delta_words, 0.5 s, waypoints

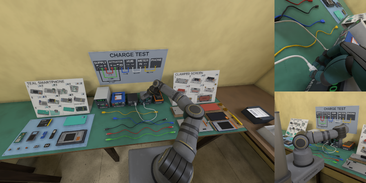R 59 639 511, 0 100 0, -98 0 -21, 6, tips 15 30 104, 20 51 107, 5 48 105. Base. Head -6 44. Camera 690, 0 70 72, 100 0 0

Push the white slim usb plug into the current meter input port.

R right 2 away 10 tipaway 0 close 6t501523490i498489496m500488494 B500500500
